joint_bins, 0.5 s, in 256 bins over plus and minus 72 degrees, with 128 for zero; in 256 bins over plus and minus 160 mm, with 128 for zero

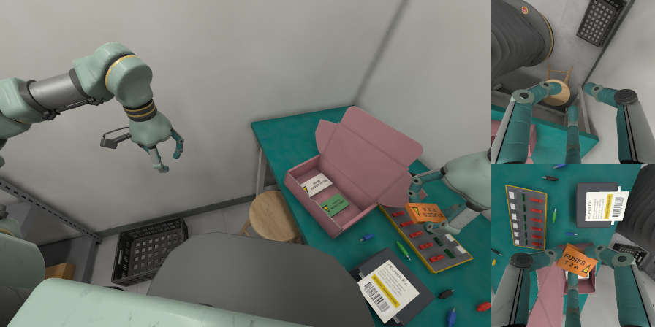R joints 118 72 -99 135 148 -120 9, 319 -326 1034, 1 -1 -100, -8 100 -1, 40, tips 0 -26 145, 25 14 146, -25 14 146. L joints 92 59 -81 121 -126 122 100, 408 283 989, 0 0 -100, 20 98 0, 41, tips 0 29 146, 25 -14 146, -24 -14 146. Torso joints 345. Base. Head 9 49. Camera 101 11 1376, 64 10 -76, 15 -99 0

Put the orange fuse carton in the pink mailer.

97 98 136 110 100 141 95 44 128 128 128 128 128 128 128 129 128 128 128 128 128 128 128 128 75 128 128 128 128 128 128 128 128 128 128 128 128 128 128 128
